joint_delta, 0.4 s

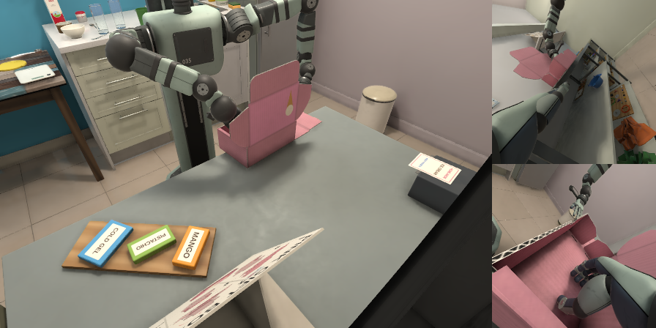R joints 105 14 58 77 25 -36 -108, 519 25 834, 6 3 -100, -18 98 2, 40, tips 14 18 103, 17 72 105, 3 70 105, -10 71 103. L joints 146 67 -52 114 -52 -28 -114, 294 358 753, 26 -30 -92, -59 70 -40, 25, tips 46 -87 63, 23 -121 82, 4 -129 85, -15 -121 82. Torso joints 642. Base. Camera 1153 -326 1379, -68 35 -65, 47 88 -3

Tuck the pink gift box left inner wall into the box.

R489497491493500502493509t499491501i501497500m500500500r500500500 L492497533524527526491499i500500500m500500500r500500500 T499 B500500500
